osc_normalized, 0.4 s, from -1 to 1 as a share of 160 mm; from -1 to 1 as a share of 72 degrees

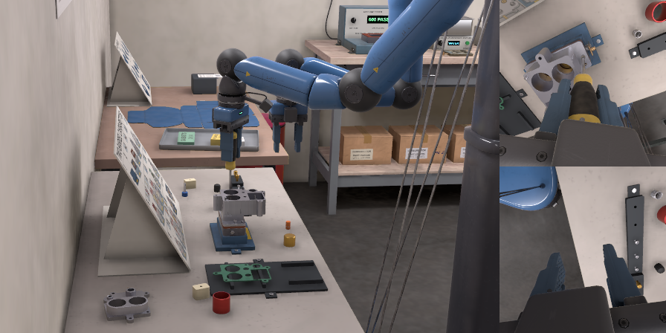R 359 -215 177, 0 0 -100, 100 0 0, 46. L 526 -80 200, 0 0 -100, -58 -82 0, 28. Base. Camera 749 1764 746, -14 -94 -30, -99 14 2

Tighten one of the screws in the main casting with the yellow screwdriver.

[0.000, 0.000, 0.000, 0.000, 0.000, 0.000, 0.03, 0.001, -0.011, -0.001, 0.003, 0.002, -0.710, 1.00, 0.000, 0.000, 0.000]
